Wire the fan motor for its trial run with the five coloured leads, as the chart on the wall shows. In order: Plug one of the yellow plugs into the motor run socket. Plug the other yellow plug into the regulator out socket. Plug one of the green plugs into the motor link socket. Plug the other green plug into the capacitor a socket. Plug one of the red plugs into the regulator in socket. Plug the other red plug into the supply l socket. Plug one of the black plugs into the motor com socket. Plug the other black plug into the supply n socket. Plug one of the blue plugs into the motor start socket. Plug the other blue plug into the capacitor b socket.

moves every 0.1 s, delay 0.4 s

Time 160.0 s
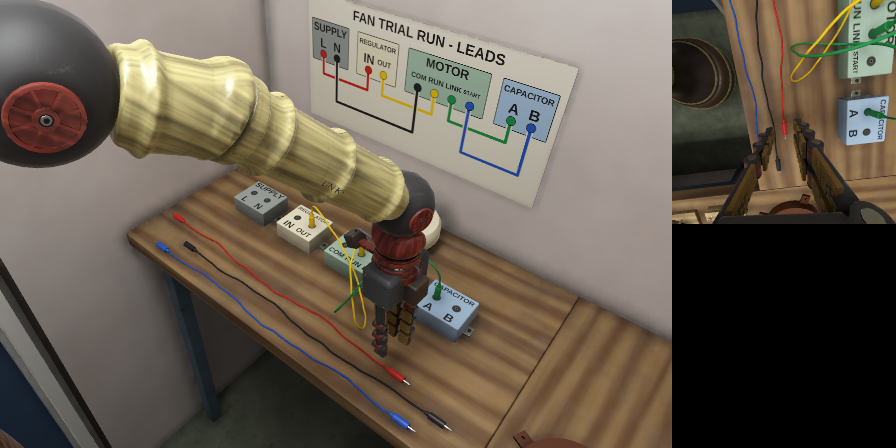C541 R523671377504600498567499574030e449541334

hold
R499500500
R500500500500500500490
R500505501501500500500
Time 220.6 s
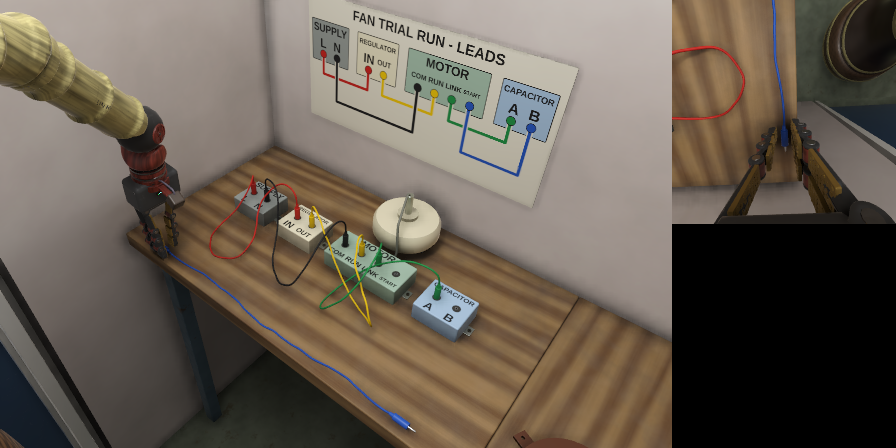C541 R411685449494600504436499423022e399546372

R500502499501499500477
hold
hold
hold
hold
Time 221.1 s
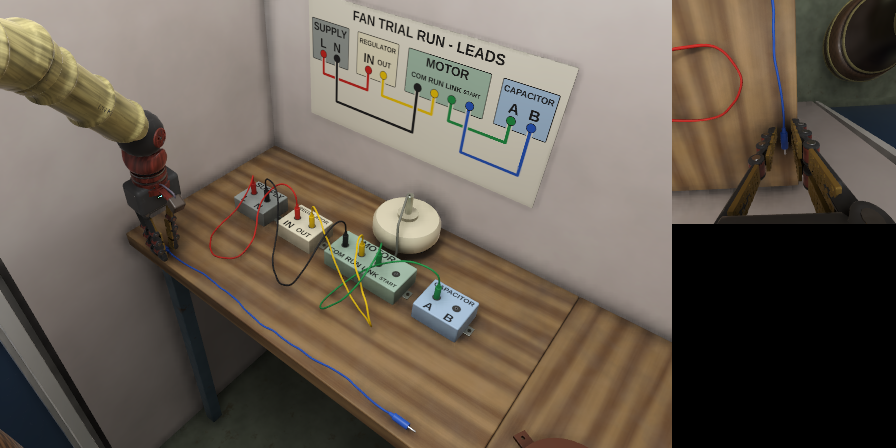C541 R411686449494600504436499423022e399546372

hold
hold
hold
hold
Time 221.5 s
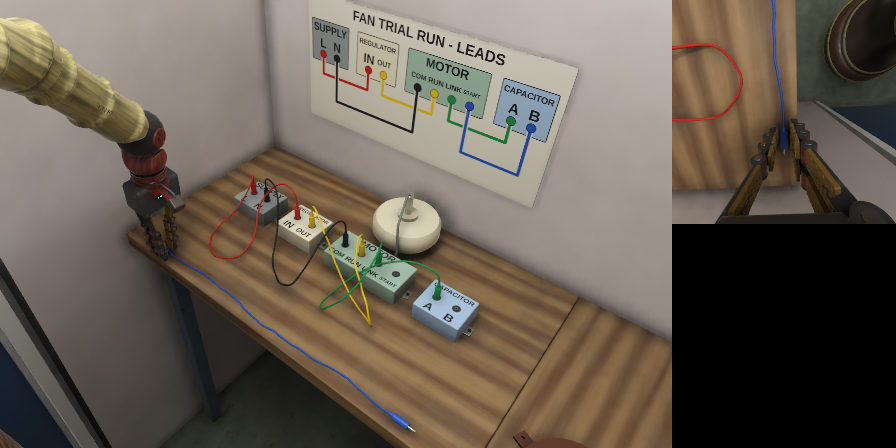C541 R411686449494600504437499422011e399546372

hold
R500498499
R502494499501501499500
R508484500503501497500
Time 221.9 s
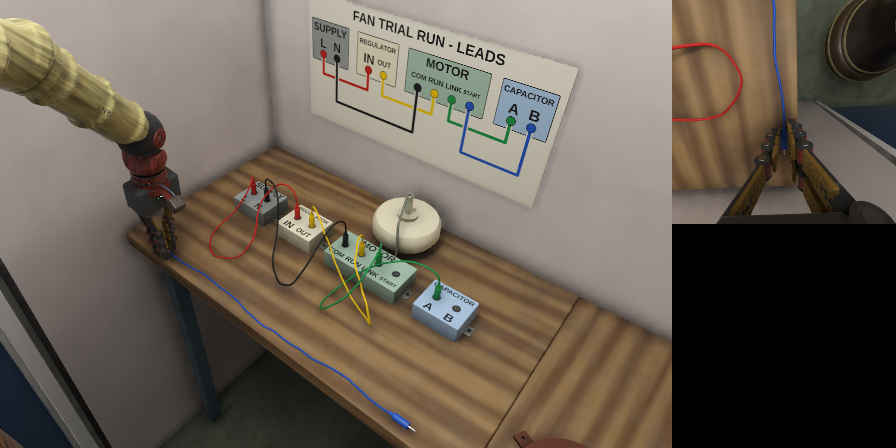C541 R411686449494600504437500422010e399546372

R516474500505502495500
R528463501509503491500
R539458500513504487500
R548456498515505482500
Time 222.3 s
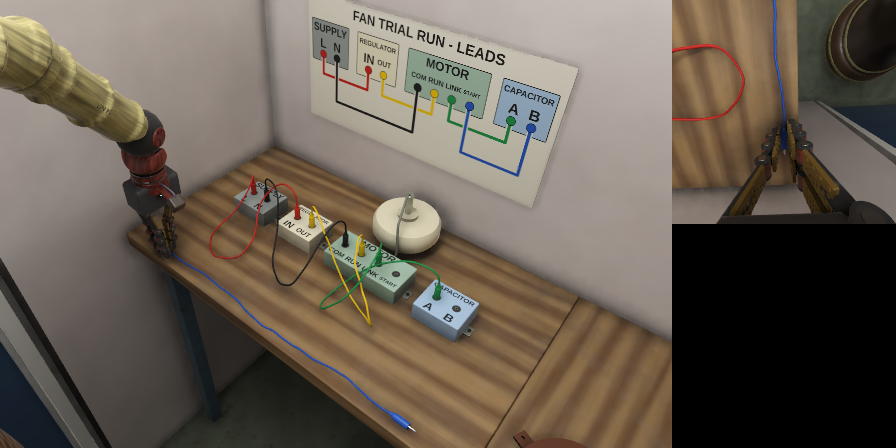C541 R413684449496600506436502423010e399544370

R551460495515505479500
R549466493513503477500
R546472492510502476500
R544476491508501474500
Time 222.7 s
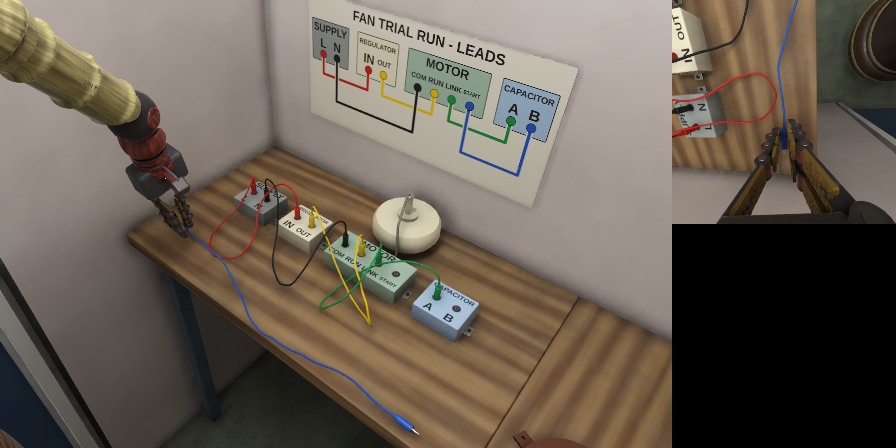C541 R428668450513596523435526429010e399532359

R543478491506501473500
R543480489505500472500
R545481489503498471500e497525485
R547483487502497470500e503516497
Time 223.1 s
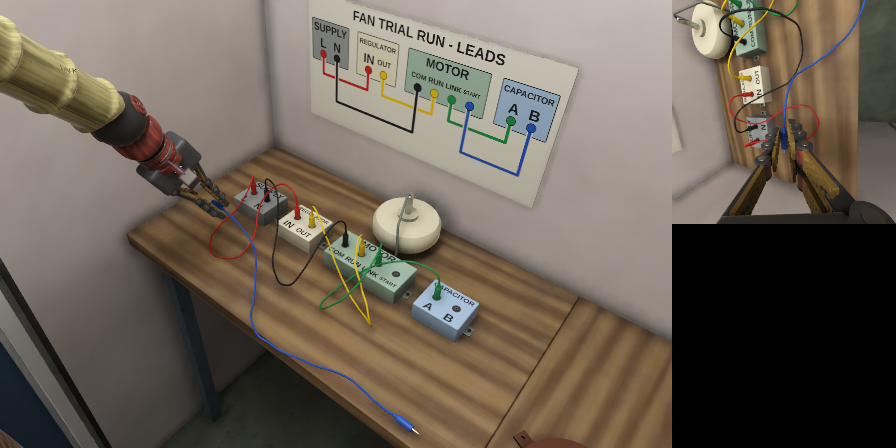C541 R447655447543583536446556437010e396532344

R550484487500495468500
R553485485498493467500
R556487483495491466500
R557489482492490467500
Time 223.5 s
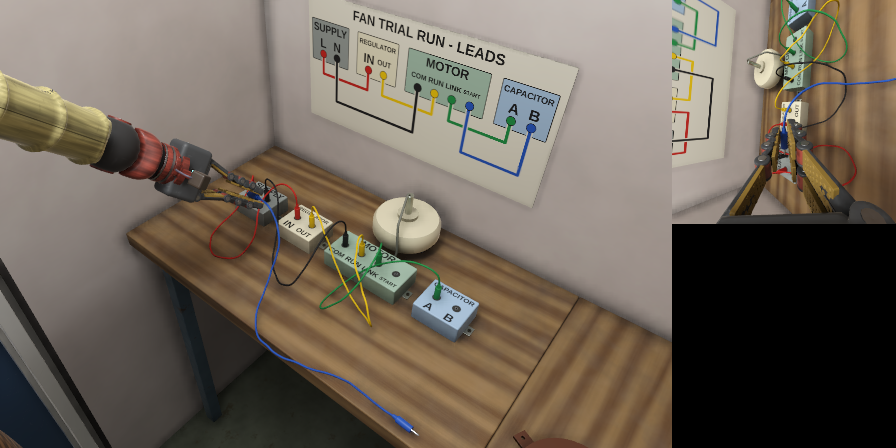C541 R466647443570558541474575439010e395541337

R558492482488490469500
R559494482484491471500
R560498481479494474500
R559503481475498477500
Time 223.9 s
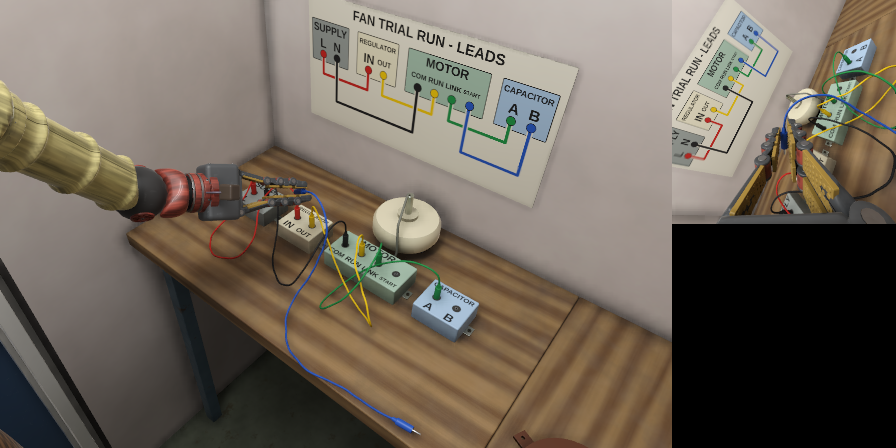C541 R488642438584525549516573434010e402547340

R557510482473502481500
R551519484473505484500
R541529487476506487500
R526539489482505490500
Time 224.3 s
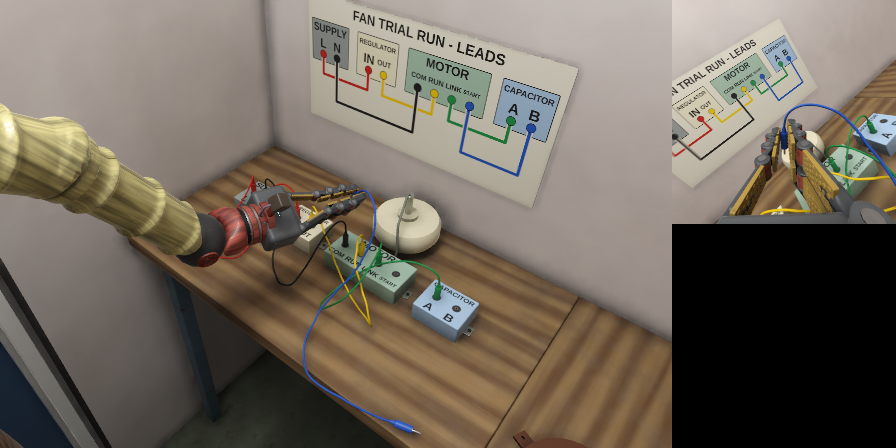C541 R513640432585508552545541421010e416555341

R512543491489504494500
R498542492494502497500
R490534493
R488525493
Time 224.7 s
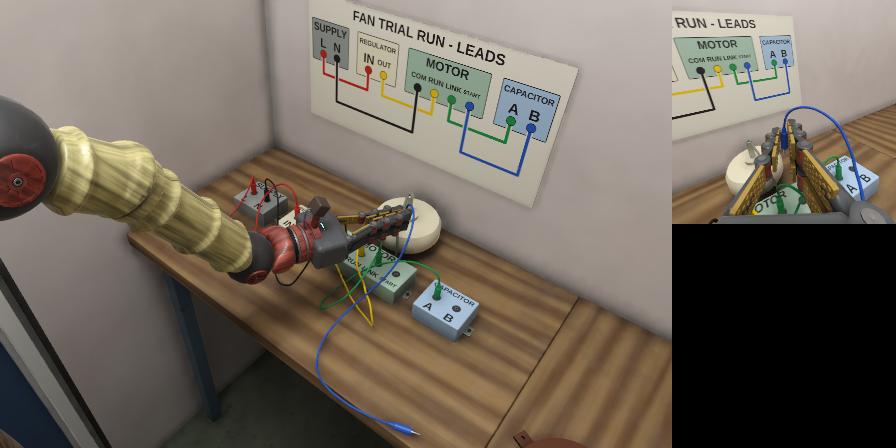C541 R530651427590507544544504410010e426565346

R491515495
R495509497
R498506498
hold
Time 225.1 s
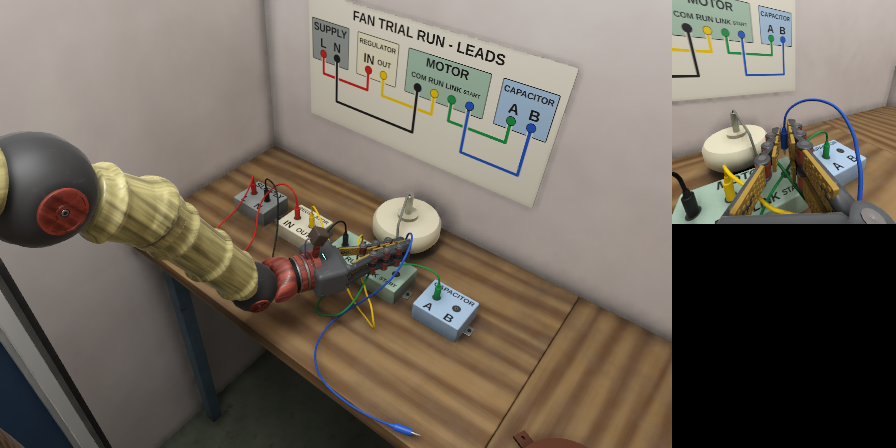C541 R528665424591507542542498409010e428575349

hold
hold
R499503498
R498506497
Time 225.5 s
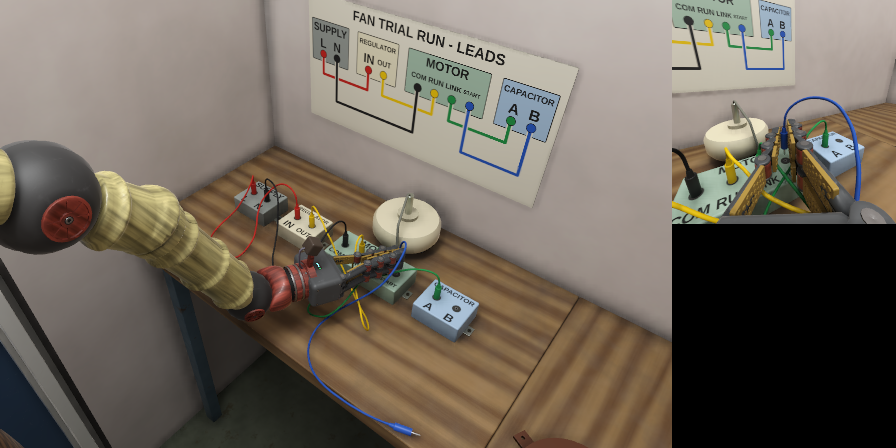C541 R527668424591507542542498409010e428577350

R498507497
R499507499
R500507499
R500506499
R499505498
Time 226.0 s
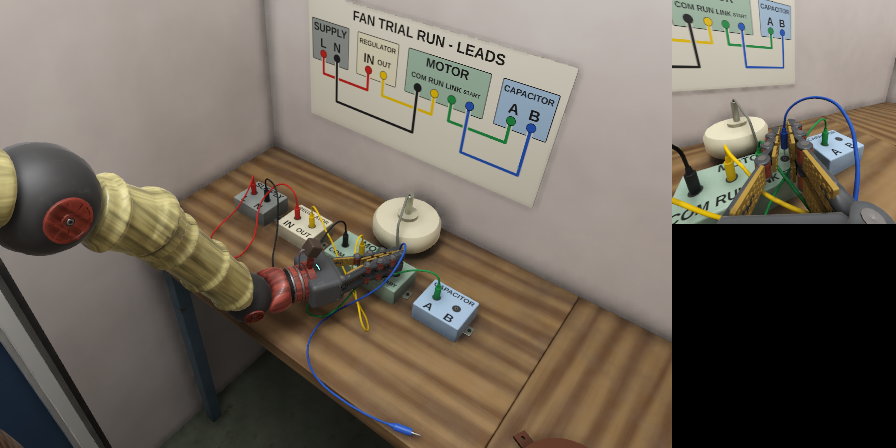C541 R526669423591507542542498409010e428578350

R499506498
R498507498
R498508498
hold
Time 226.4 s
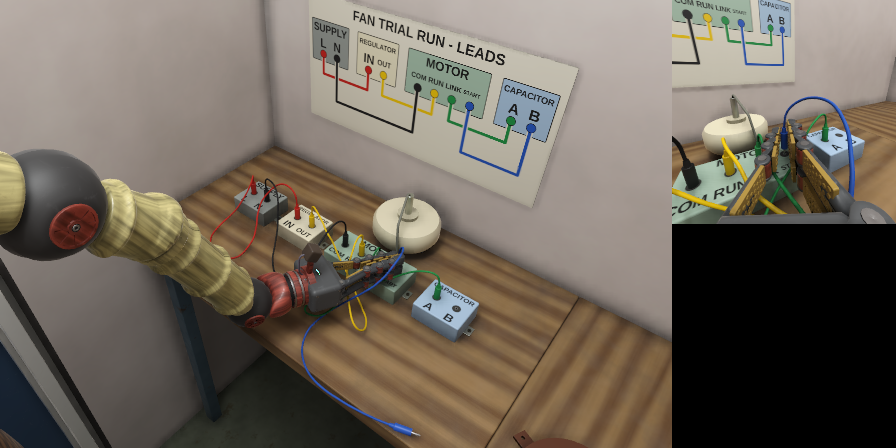C541 R527671424591506542542499409010e428580350

hold
hold
hold
R499507498
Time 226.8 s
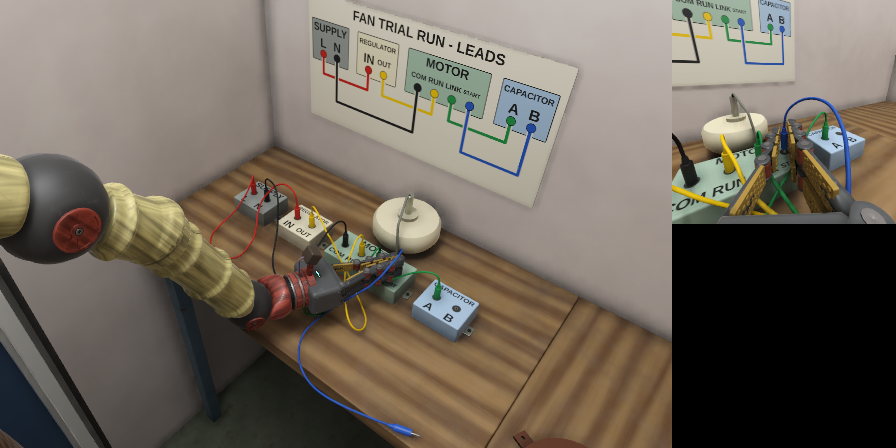C541 R527673424591506542542499409010e429582351

R499510498499500502500
R498515498499500503500
R498518498
R497521497
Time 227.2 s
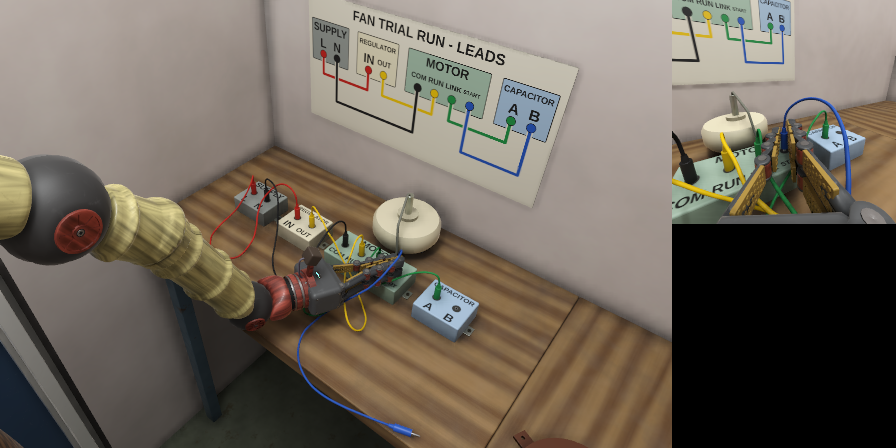C541 R527673424591506542542498409010e429582351

R497520497498500504500
hold
hold
hold
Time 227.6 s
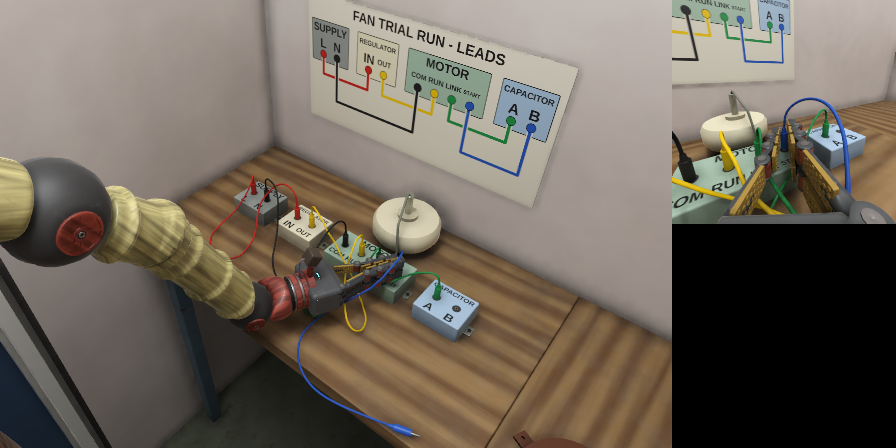C541 R527675424591505541541499409011e429584352

R498511497499499503500
R499506498
R499502498499499502500
R499500499
R499499499
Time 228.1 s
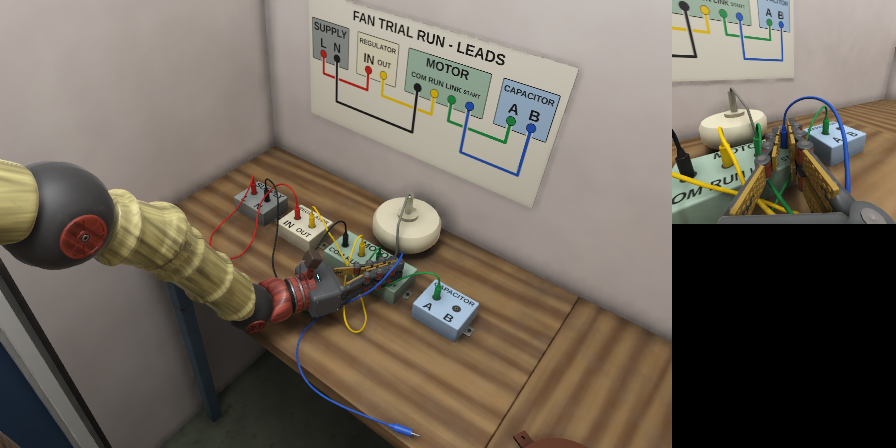C541 R527675424591505541541499409010e429584352

R499499499500500500500
hold
hold
hold
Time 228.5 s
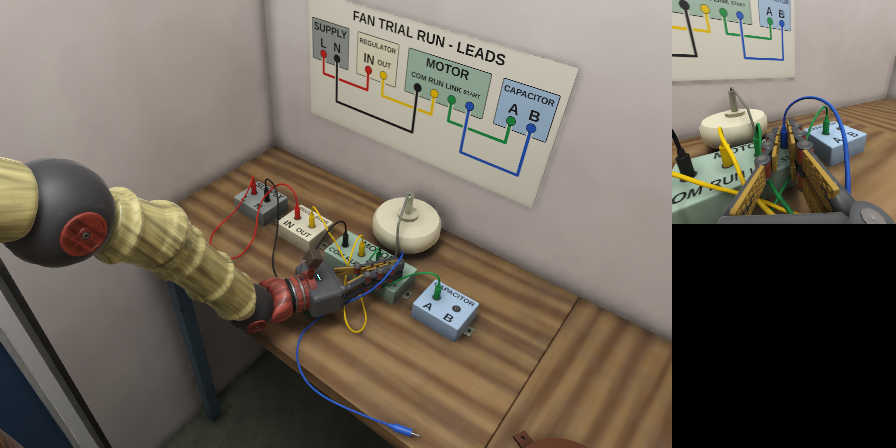C541 R527675424591507542542498409010e429583351

hold
R499499499500500500511
hold
hold
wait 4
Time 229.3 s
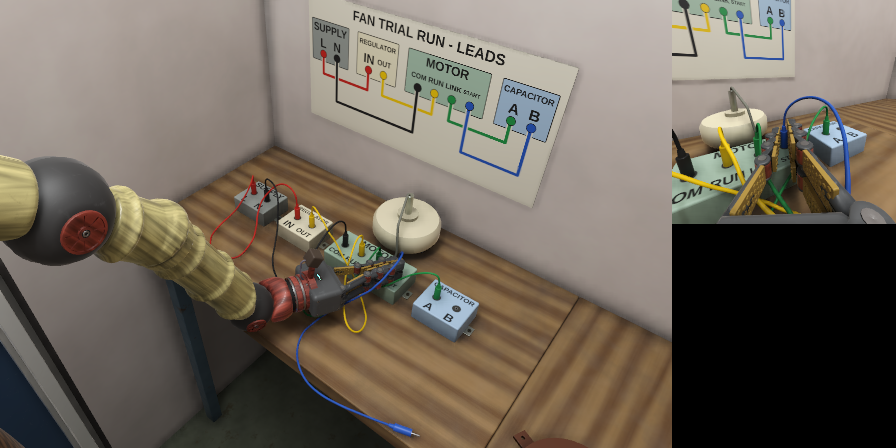C541 R527675424591507541542498409010e429582351

hold
R499500498
R496500497
R489499494
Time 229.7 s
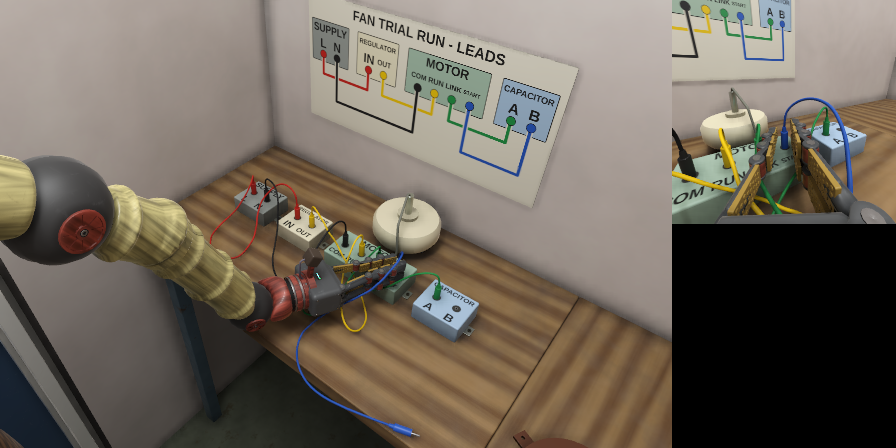C541 R527675424591507542542498409021e429582351

R480497490
R471492486501500500500
R463487483501500501500
R460477482504502503508
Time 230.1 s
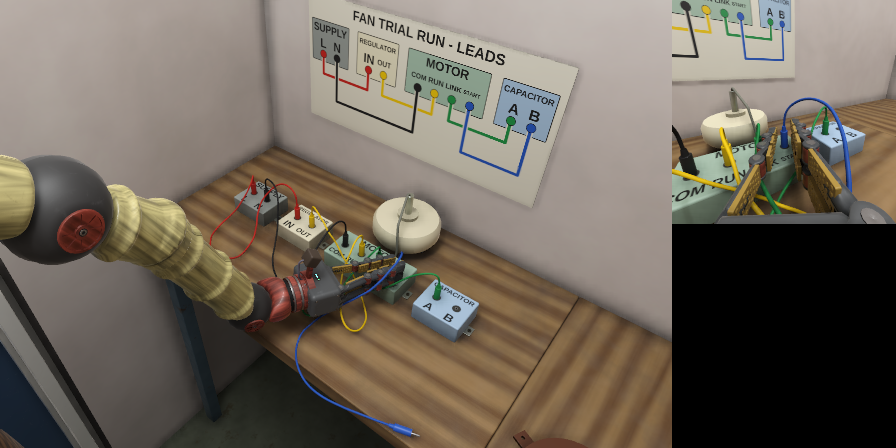C541 R525675423591507542542498409021e428581351

R463466481509505507500
R471457482515509513500
R482453482521512518500
R491452481526516521500
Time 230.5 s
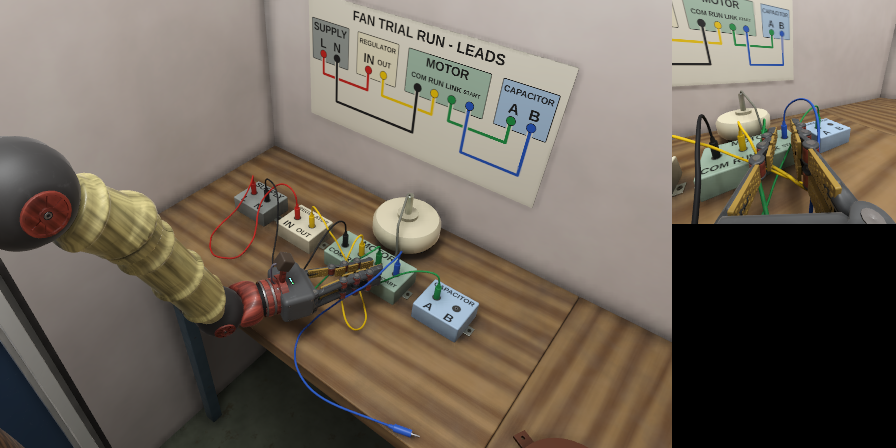C541 R513671417591508542542500409021e423575349

R496456478529520523500
R499461475530522523500
R502468471530524522500
R504475468529526521500
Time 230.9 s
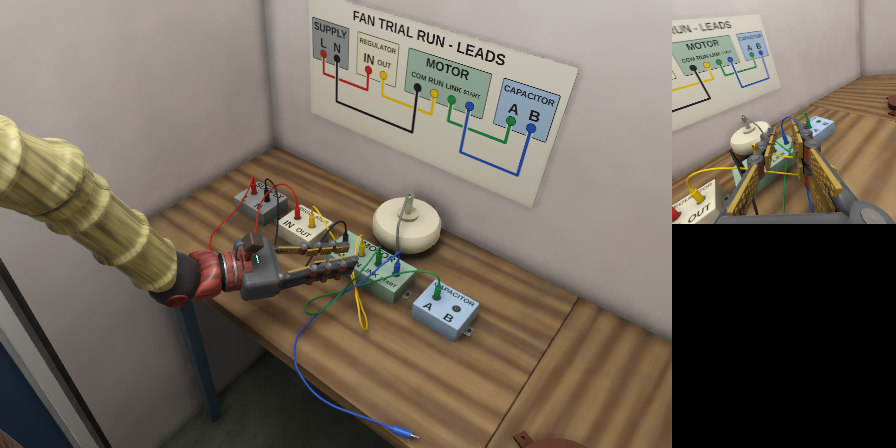C541 R502651409593520531523534409029e410549340

R506481466528528519500
R507487465528529518500
R507492464527531517500
R508496463527532516500
